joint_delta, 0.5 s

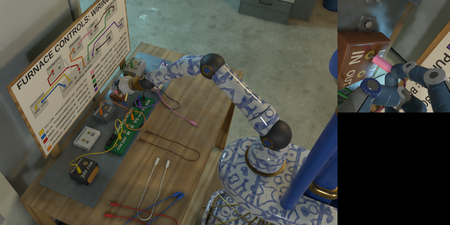R joints 19 59 20 75 57 -11 -73, 820 -103 909, 79 -11 -60, 60 -4 80, 12, tips 0 28 102, 6 1 142, -7 0 142. Torso joints 538. Base. Camera 127 798 2071, 26 -58 -77, -91 -42 1

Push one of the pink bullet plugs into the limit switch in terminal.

R546502563548420456536501t500500500i487496492m514497492
